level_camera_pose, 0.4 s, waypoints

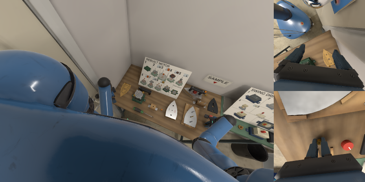R 610 881 114, 0 100 -1, 39 0 92, 16. L -208 746 327, 0 100 0, -47 0 88, 94. Base. Camera 903, 0 89 46, 100 0 0
R652720279500600499539500592016 L448687332500600500453500588094 B500500500

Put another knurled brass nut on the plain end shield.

R650703281500600500521500598008 L448687332500600500452500588094
